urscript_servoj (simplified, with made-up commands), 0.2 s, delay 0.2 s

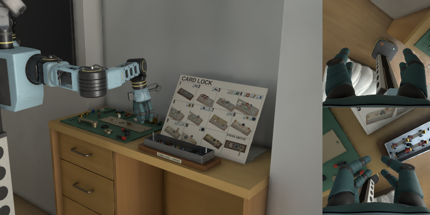R joints 90 110 -89 123 -96 85 -43, 332 -481 115, 12 -9 -99, -56 -83 1, 21, tips 19 -19 131, 19 18 131, -19 19 131, -19 -18 131. L joints 128 86 -95 134 -64 111 -14, 299 301 257, 0 0 -100, 39 -92 0, 112, tips 19 66 131, 19 -66 131, -19 -66 131, -19 66 131. Torso joints 651. Base. Camera -967 -1399 613, 81 52 -27, 54 -84 0
right: servoj([1.5645, 1.9182, -1.5463, 2.1492, -1.6697, 1.4909, -0.7471])
right: rq_move(208)
right: set_thumb([0.019, -0.019, 0.131])
right: set_index([0.019, 0.018, 0.131])
right: set_middle([-0.019, 0.019, 0.131])
right: set_ring([-0.019, -0.018, 0.131])
left: servoj([2.2363, 1.5022, -1.6559, 2.3392, -1.1173, 1.9427, -0.2511])
left: rq_move(0)
left: set_thumb([0.019, 0.066, 0.131])
left: set_index([0.019, -0.066, 0.131])
left: set_middle([-0.019, -0.066, 0.131])
left: set_ring([-0.019, 0.066, 0.131])
set_torso([0.651])
set_base([0.000, 0.000, 0.0000])

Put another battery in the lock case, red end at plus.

right: servoj([1.5242, 1.7678, -1.5149, 2.1755, -1.5801, 1.4551, -1.3924])
right: set_ring([-0.019, -0.019, 0.131])
set_base([0.000, 0.000, -0.0002])
